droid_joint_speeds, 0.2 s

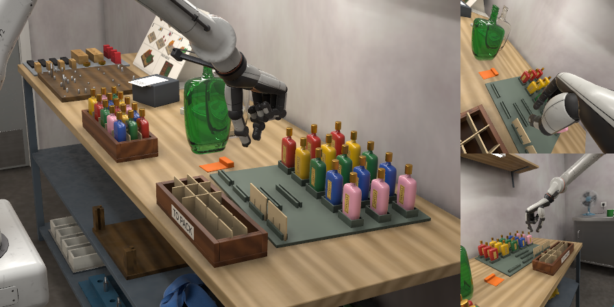R joints -16 28 98 18 15 -30, 728 239 187, 8 4 -100, 91 40 9, 5, tips 21 48 176, 22 86 178, 9 62 105, -14 57 93, -30 56 84. Torso joints 538. Base. Camera -34 -1171 742, 42 84 -35, 89 -45 0

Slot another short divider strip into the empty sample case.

[-0.05, 0.07, -0.07, -1.49, -0.08, 1.82, 0.96, 0.000, 0.000, 0.000, 0.000, 0.000, 0.000, 0.000, 0.000, 0.000, 0.000, 0.000, 0.000, 0.000, 0.000, 0.000, 0.000, 0.000, 0.000, 0.00]
